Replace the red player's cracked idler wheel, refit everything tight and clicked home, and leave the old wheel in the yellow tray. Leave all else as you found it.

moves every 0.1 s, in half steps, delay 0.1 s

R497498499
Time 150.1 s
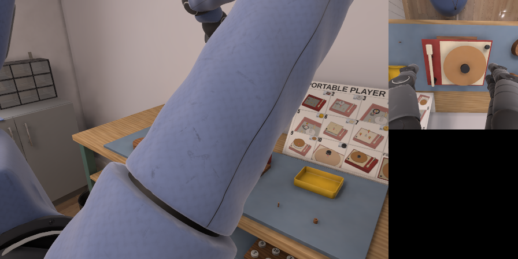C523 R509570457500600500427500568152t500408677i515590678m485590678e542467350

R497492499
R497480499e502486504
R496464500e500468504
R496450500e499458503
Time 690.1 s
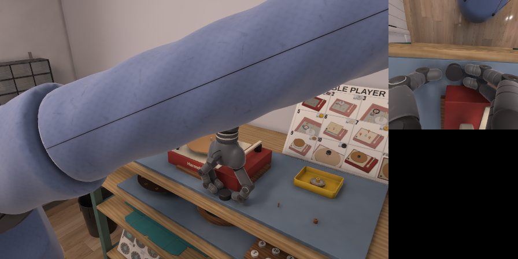C523 R514620416500600500425500566044t500466659i515532660m485532660e551493323

hold
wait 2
R494496501
hold
hold
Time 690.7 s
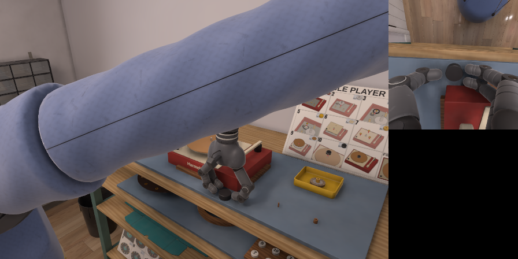C523 R514620416500600500425500566044t500466659i515532660m485532660e551494323

hold
Rt500506500i500495500m500495500
hold
Rt500506500m500495500
Ri500495500m500495500
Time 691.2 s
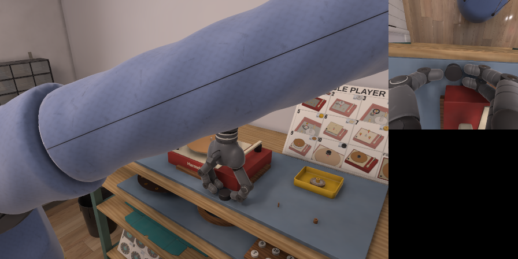C523 R514620416500600500425500566037t500470659i515529660m485529660e551493323

Rt500502500i500495500m500495500
Rt500502500m500495500
Rt500503499i500495500m500495500
Rt500498499i500495500m500501500
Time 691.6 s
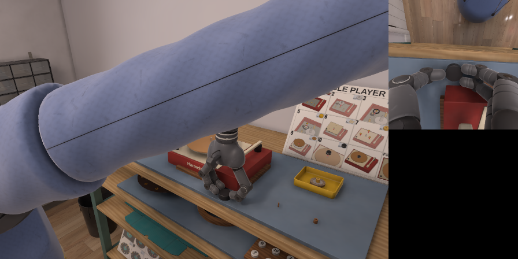C523 R514620416500600500425500566029t500473659i515524660m485524660e551493323

Rt500501498i500499499m500498499
Rt500502499i500499499
Rt500504499i500499499m500497499
hold
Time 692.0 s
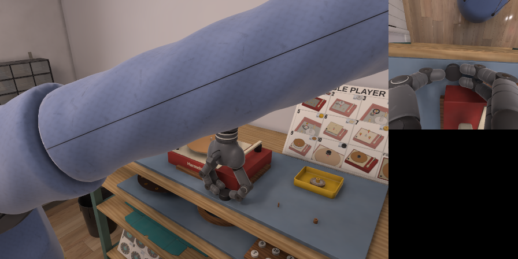C523 R514620416500600500425500566027t500473658i515523660m485523660e551493323

Rm500497499
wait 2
R497494501
R497486501
R498472499
R498458499t500504499i500497499m500496499
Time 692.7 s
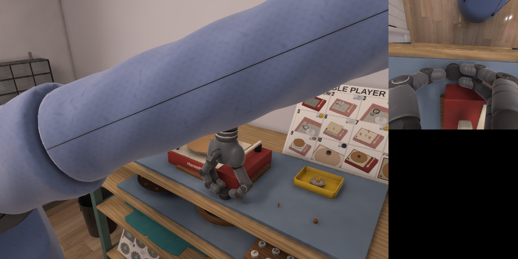C523 R514619416500600500425500566027t500473658i515522660m485523660e551493322

R497436501e485470483
R496420509t500505499i500496499m500495499
R494414534t500506498m500495498
R491422559i500495499m500494498
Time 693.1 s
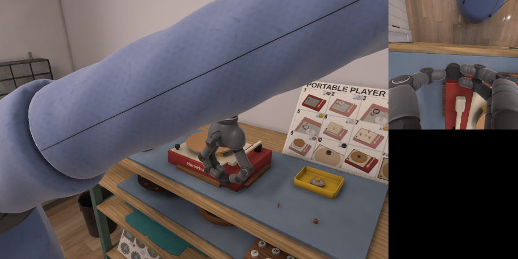C523 R514604418500600501425500566026t500473659i515522660m485522660e548487319

R489446584t500507497i500495498e483462575
R487470602t500508497i500494498m500493497e483468597
R486486606t500508496i500494497e484480603
R486494604e485492601
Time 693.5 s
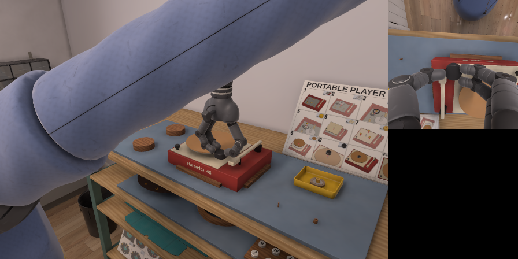C523 R512595437500600500425500566026t500474659i515522660m485522660e544478334

R484496605t500509496i500493497m500492497e483496600
R486498604e480498598
R487498598t500510495i500492497m500491496
R488498586
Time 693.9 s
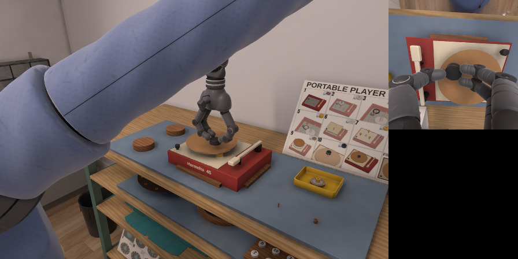C523 R509595459500600499425500566026t500474660i515522660m485522660e539475357

R490496568t500511494i500492496m500490495
R492498548
R496498524t500512494i500491496
R496496507
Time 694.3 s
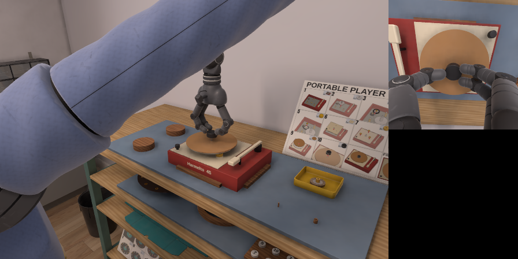C523 R507595473500600500425500566026t500474659i515522660m485522660e535476371

Rt500513493i500490495m500489494
hold
R497498501t500514492i500489495m500488494
R497502501
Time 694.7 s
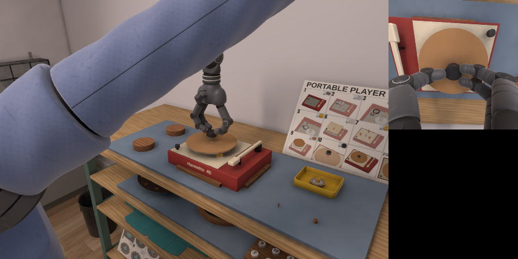C523 R507595473500600500425500566026t500474660i515522660m485522660e535476371

R496504499
R496504499t500516492i500488495m500487494
R497504501
R497504501
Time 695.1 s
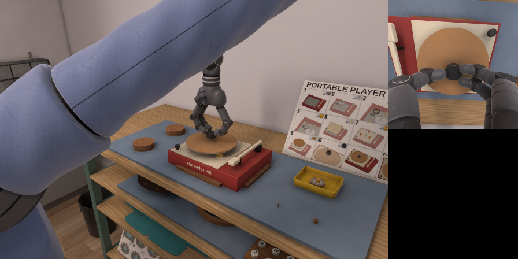C523 R507596473500600500425500566026t500474660i515522660m485522660e535476372

R497502501t500517490i500487493m500486493
R496500499
R496500499
hold
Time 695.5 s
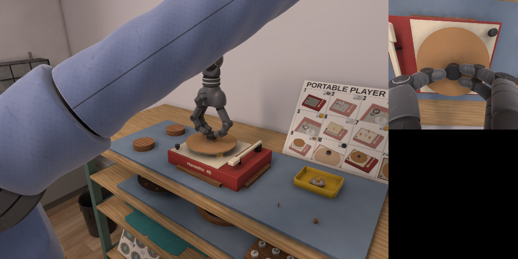C523 R507597473500600500425500566026t500474660i515522660m485522660e536477372

hold
R498498499
hold
R498498499
R497500501
R497502501e498500506
R497504501
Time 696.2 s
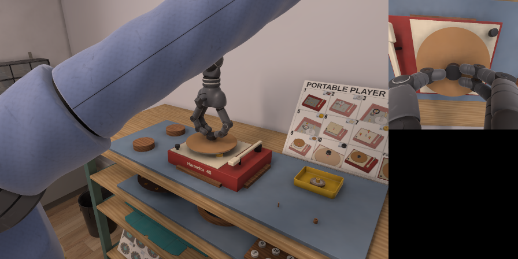C523 R507597473500600500425500566026t500474660i515522660m485522660e536477372

R497504501
R498506499t500514492i500490496m500489495
R498506499t500513493i500491496m500490495
R498506499
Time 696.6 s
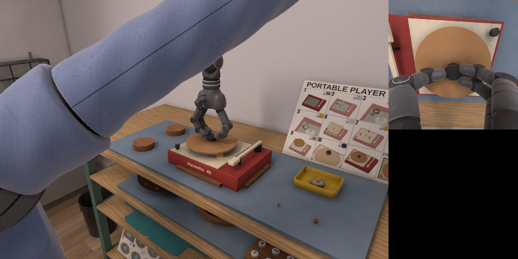C523 R507599473500600500425500566026t500474660i515522660m485522660e536477372

Rt500514492i500490495m500489495
R497496501t500516491i500488494m500486494
hold
hold
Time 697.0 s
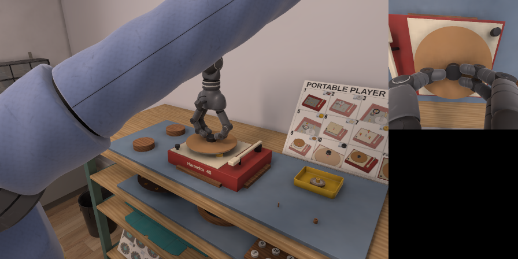C523 R507599473500600500425500566026t500474660i515522660m485522660e536478373

hold
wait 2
R498502499t500519489i500485493m500484492
R498506499t500525484i500480489m500479488
R497510501t500527483i500478488m500477487
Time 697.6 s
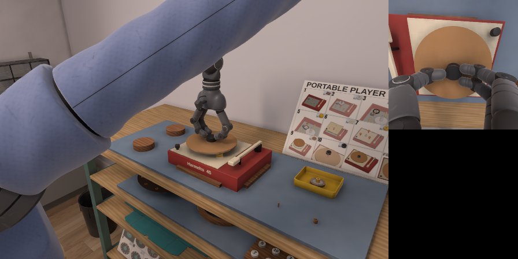C523 R507599473500600500425500566026t500474659i515522660m485522661e536478373

R497512501
R497516501
R498518499
hold
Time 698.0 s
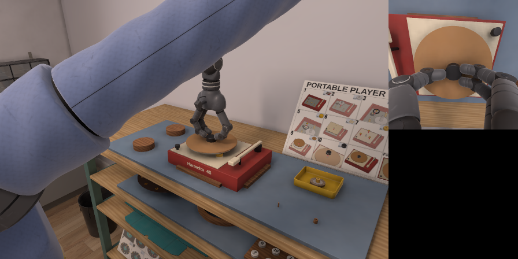C523 R507600473501600501425500566026t500474659i515522660m485522660e536478373

hold
R498520499
R498522499
R498522499
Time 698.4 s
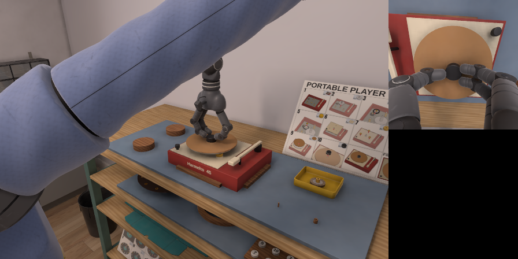C523 R507600473500600501425500566026t500474659i515522660m485522660e536478373

R498524499
hold
hold
R497516501t500515493i500488495m500488495
R497512501t500501500i500499500m500499500
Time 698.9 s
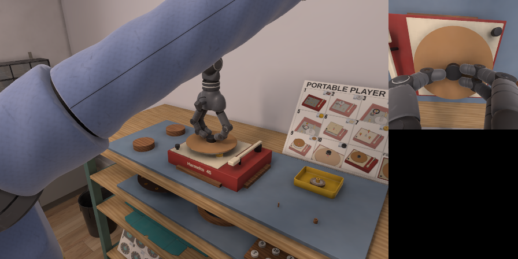C523 R507600473501600501425500566026t500474659i515522660m485522660e536479373

R497508501t500498500i500501500m500501500
R498506499t500497500i500503500m500503500
R498500499t500496500i500504500m500505500
Rt500492501i500509500m500510500
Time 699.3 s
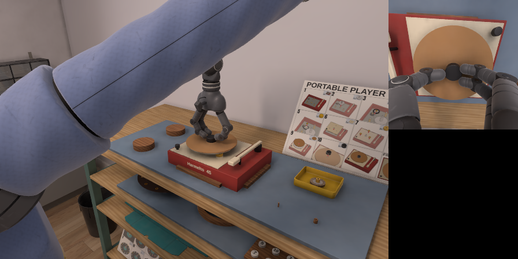C523 R507601473500600500425500566029t500472658i515523660m485523660e536479373

R496494499t500491502i500514502m500512502
R496492499t500494502i500511502m500509502
Rt500497501i500506502m500505501
Ri500501500m500501500
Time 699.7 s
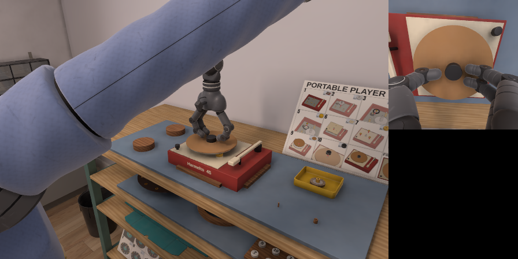C523 R507600473500600500425500566049t500463660i515535661m485534661e536479373

Ri500499500
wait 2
R496494499
R496488499
R497480501
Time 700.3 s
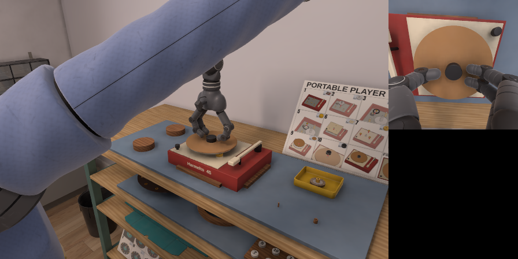C523 R507600473500600500425500566050t500463660i515535661m485535662e536478373

R498470499
R497458501e489478495
R496444499
R492422494
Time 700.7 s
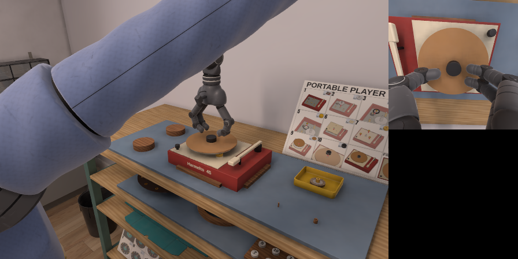C523 R507594473500600500425500566050t500463660i515535661m485535662e535475371

R486408486
R471408468e479454467
R453418449497500501500e477448456
R437434436e469438445
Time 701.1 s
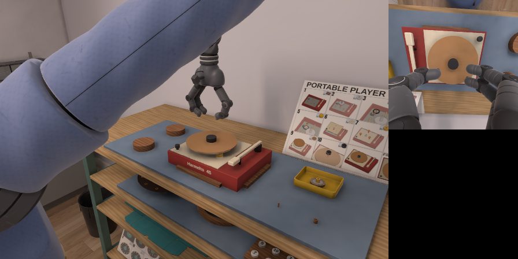C523 R504576470500600501425500566050t500463660i515535661m485535662e531466364

R429454426e474448442
R434468426e488470446
R442476436
R455482453
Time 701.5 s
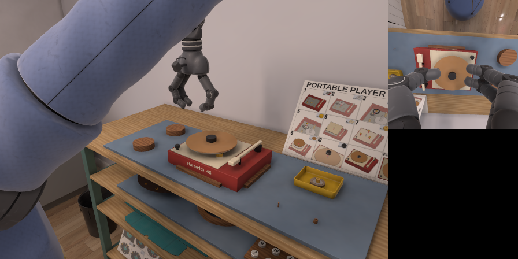C523 R491565455501600500425500566050t500463660i515535661m485535662e526455352

R467488466
R481494482
hold
hold
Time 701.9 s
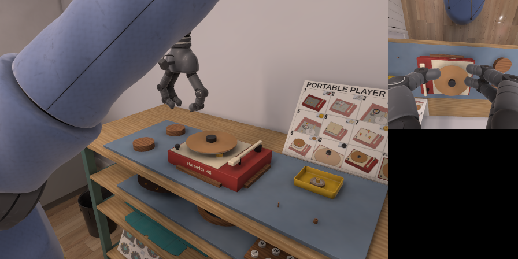C523 R484563447500600500425500566050t500463660i515535661m485535662e526454347

R497498501
hold
hold
hold
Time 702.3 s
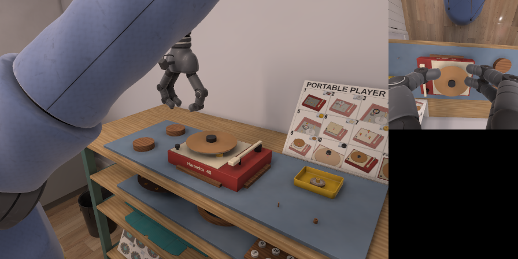C523 R484563447500600500425500566050t500463660i515535661m485535662e526454347

hold
hold
hold
hold
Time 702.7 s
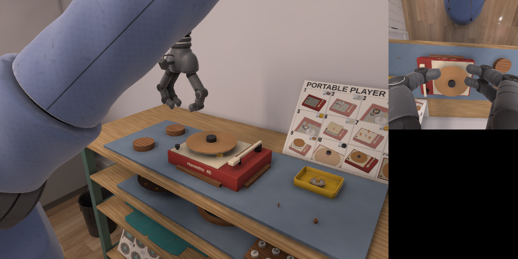C523 R484563447500600500425500566050t500463660i515535661m485535662e526454347

hold
hold
hold
hold
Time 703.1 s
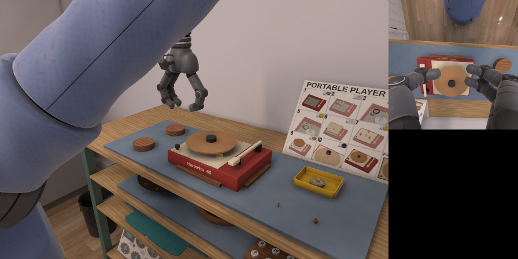C523 R484563447500600500425500566050t500463660i515535661m485535662e526454347

done
